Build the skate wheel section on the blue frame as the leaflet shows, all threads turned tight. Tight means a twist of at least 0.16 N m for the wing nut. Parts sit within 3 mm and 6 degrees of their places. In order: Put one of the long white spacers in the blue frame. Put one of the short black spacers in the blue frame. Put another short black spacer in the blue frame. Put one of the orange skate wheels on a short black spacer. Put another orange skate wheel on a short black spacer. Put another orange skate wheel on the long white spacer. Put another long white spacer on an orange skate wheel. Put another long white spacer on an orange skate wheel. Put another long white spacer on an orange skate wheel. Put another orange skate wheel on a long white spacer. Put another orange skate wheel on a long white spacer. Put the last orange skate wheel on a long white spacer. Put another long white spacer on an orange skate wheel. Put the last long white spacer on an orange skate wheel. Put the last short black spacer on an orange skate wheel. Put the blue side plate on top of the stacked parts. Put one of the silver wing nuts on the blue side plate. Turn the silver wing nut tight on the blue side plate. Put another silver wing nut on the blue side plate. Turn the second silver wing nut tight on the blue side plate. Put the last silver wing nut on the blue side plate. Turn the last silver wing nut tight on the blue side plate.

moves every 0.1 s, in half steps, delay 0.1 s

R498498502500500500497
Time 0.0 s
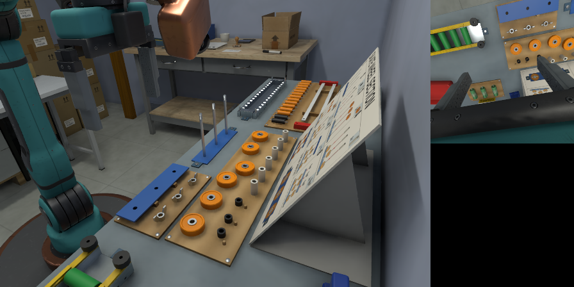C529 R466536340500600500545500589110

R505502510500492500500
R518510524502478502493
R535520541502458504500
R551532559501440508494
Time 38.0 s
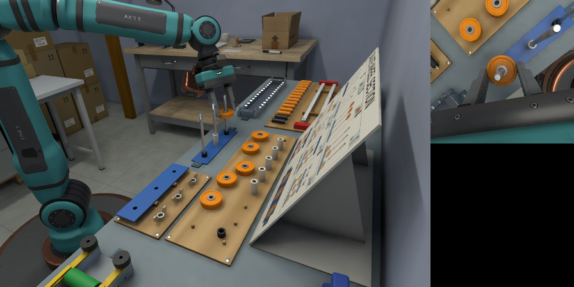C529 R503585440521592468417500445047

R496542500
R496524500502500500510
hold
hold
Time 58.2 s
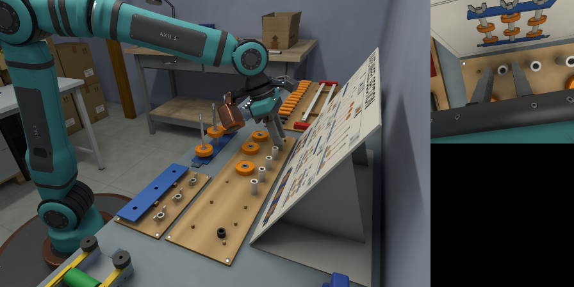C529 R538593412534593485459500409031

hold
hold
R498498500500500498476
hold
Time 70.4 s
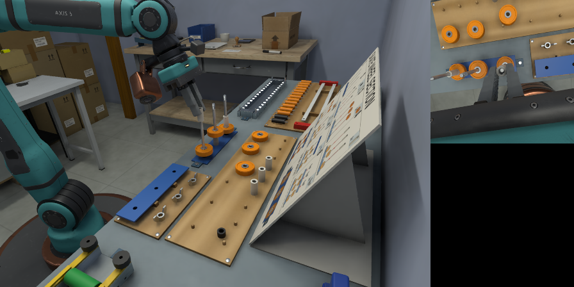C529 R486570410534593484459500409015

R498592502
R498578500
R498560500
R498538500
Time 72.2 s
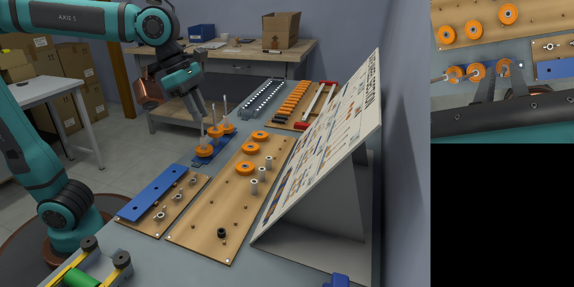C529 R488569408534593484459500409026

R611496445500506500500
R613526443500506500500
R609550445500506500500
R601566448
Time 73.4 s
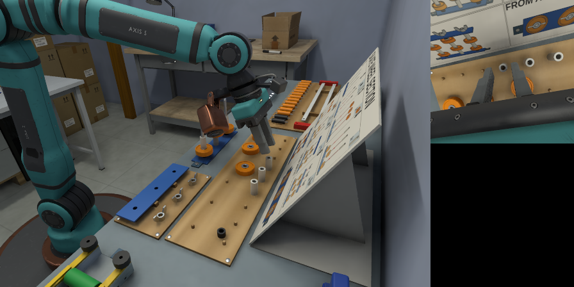C529 R526585389533593483453500412030

hold
R500512500
R500528500
R500544500
R500546500
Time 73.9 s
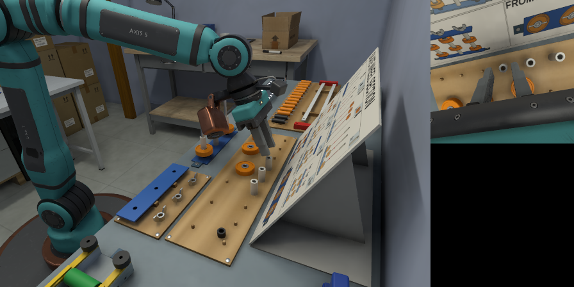C529 R526587389533593483453500412030

R498536500
R498524500
hold
hold
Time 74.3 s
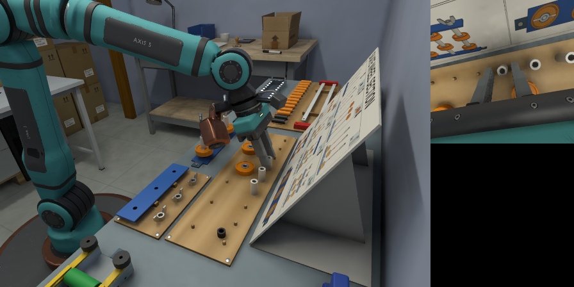C529 R526594389533593483453500412030

hold
R498498500500502500477
hold
hold
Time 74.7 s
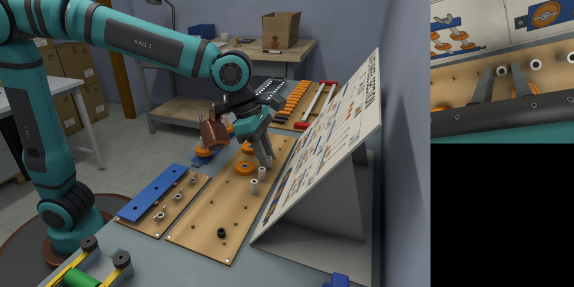C529 R526594389533593483453500412030

hold
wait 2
R498482500
R498462502
R493432511
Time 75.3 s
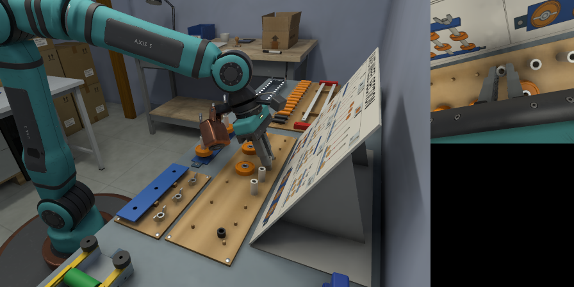C529 R526594389533593482452500412015

R490410525
R482394545
R477390558
R466392569
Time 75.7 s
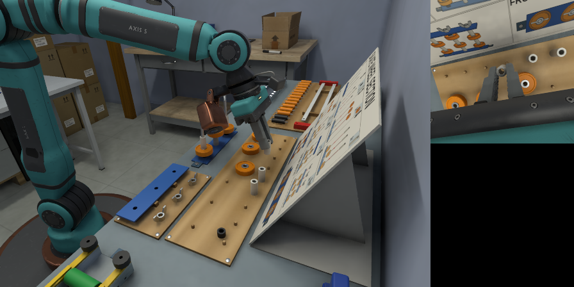C529 R526584392533593482452500412015

R460398575
R443410577
R431424580
R415446581
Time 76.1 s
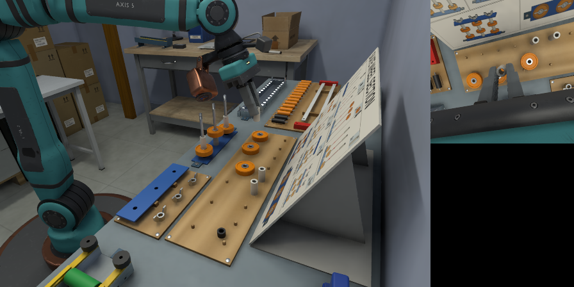C529 R519565404533593482452500412015

R403466578500498500500
R397484574
R402496566
R421510552
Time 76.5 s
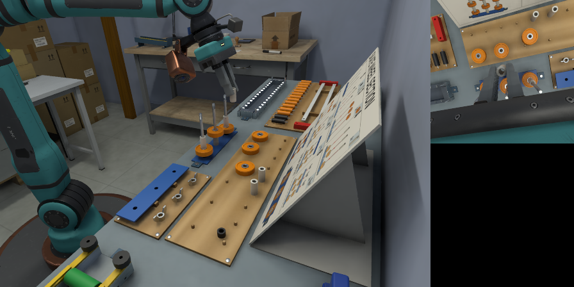C529 R505559417533593482452500412015

R445518535
R468516519
hold
R494502503
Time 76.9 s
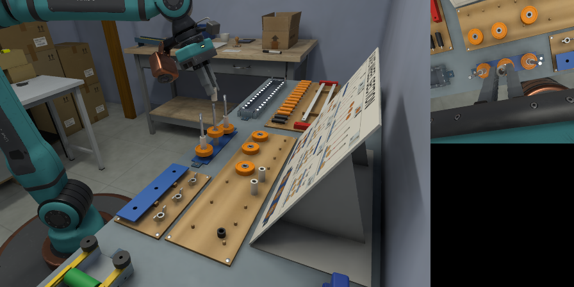C529 R495560424533593482453500412015

hold
hold
R498500502
R498504502
R498512500
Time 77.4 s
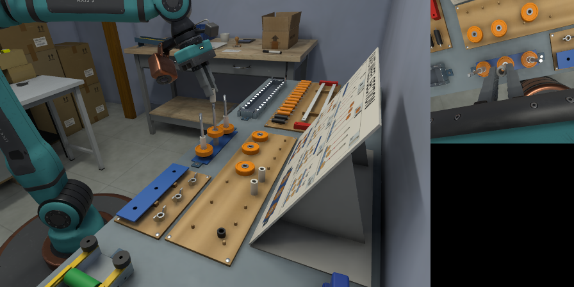C529 R494561425533593482453500412015

R498518500
R498530500
R498542500
R498564500
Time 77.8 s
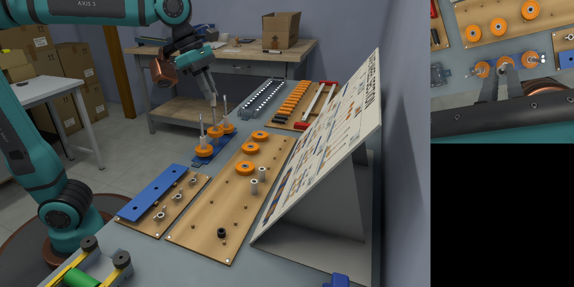C529 R494564425533593482453500412015

R498582500
R498582500
R498568502
R498544502
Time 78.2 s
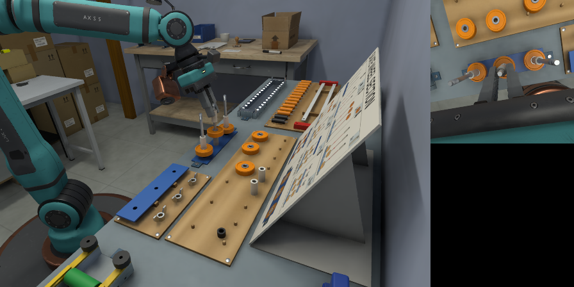C529 R494578425533593482453500412015

R498524502500500500510
R498510500
R498502500
hold
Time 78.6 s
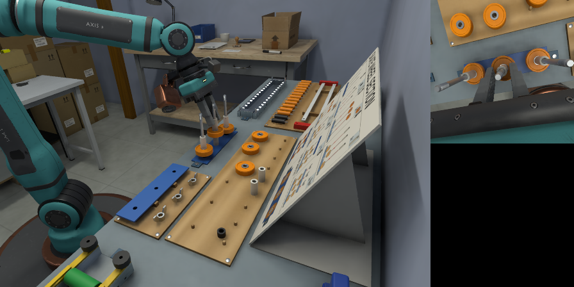C529 R494582425533593482453500412025

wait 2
R498480500
R498460500
R502428498
R509406491500500500512
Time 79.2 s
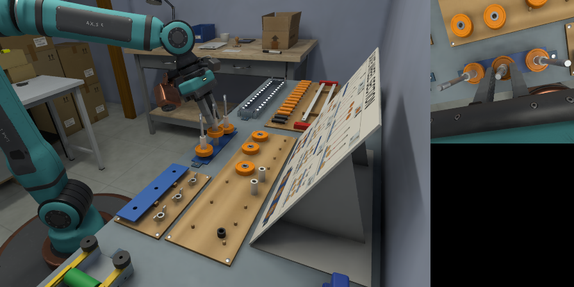C529 R494581425533593482453500412025

R534406473502500502500
R560420453503498506525
R584452435505496508500
R595482422505496510510
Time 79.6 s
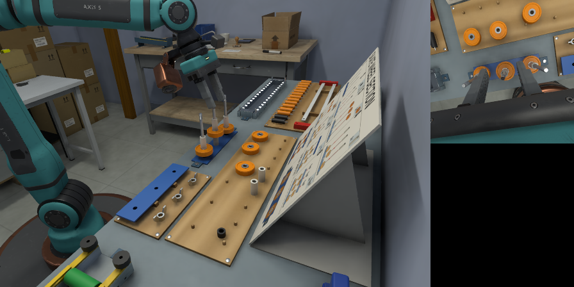C529 R497568423533593483453500412047

R590510409505496510500
R575534402505496510500
R543558401505494510500
R512576405503494510500
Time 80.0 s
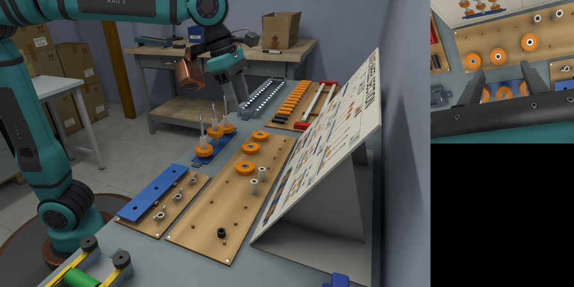C529 R513566408526596487455500411060

R485586412503496510500
R470588423503496508503
R473578445503498506500
R479562466502498504500
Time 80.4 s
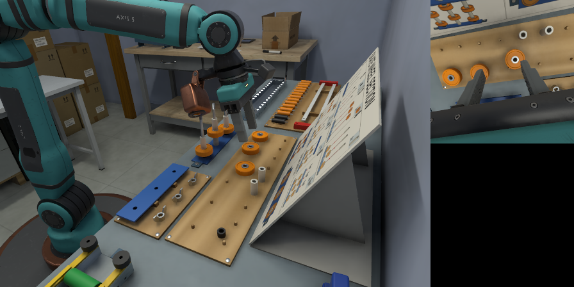C529 R514579393521597491458500409062

R487538483
hold
R496504498
hold
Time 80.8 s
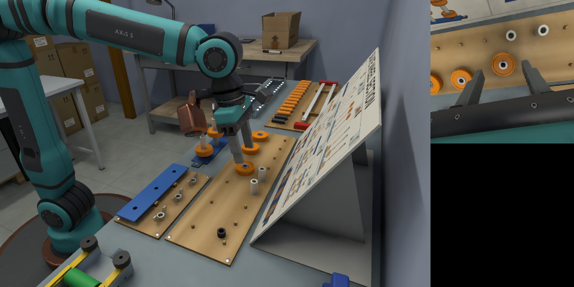C529 R511588389519598492459500409063

hold
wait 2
R498514500
R500532500
R500548500
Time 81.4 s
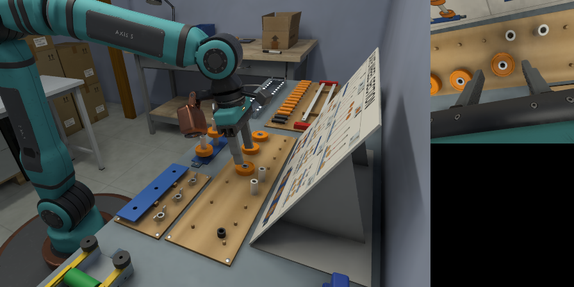C529 R511589389519598492459500409063

R500550500
R498540502
R498526502
hold
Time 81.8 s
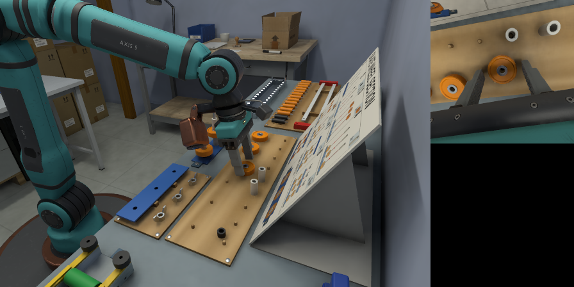C529 R512597389519598492459500409063

R498504500
hold
R498498500500500500474
hold
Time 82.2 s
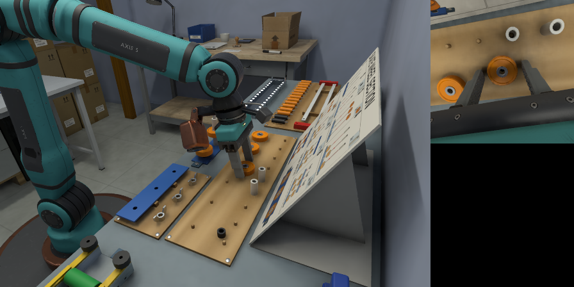C529 R512598389519598492459500409063

hold
hold
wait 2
R498480500
R498458502
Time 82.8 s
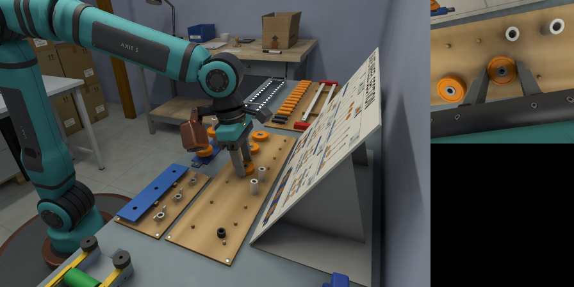C529 R512598389519598492459500409046

R499424508
R500396518
R499378534
R498372550
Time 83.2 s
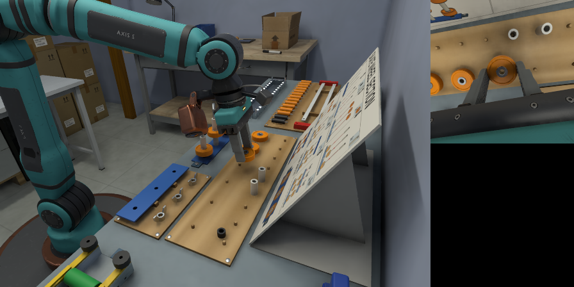C529 R512586390519598491459500409046

R492380572
R486396589
R481420609
R474440622
